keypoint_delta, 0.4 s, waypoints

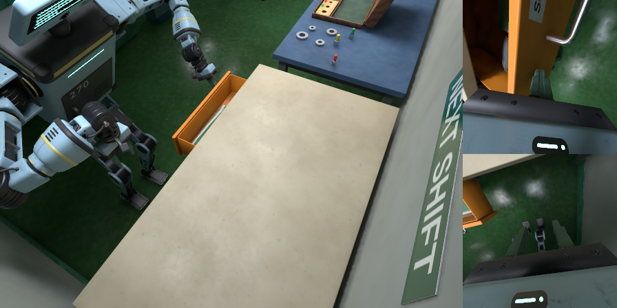R -409 801 549, 1 100 -1, -50 0 -87, 50. L -121 990 1088, 50 82 -28, -71 57 41, 0. Base. Camera 1730, -4 82 57, 100 5 0

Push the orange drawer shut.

R500500499499500501499500501 L562518470536471480536457480 B500500500
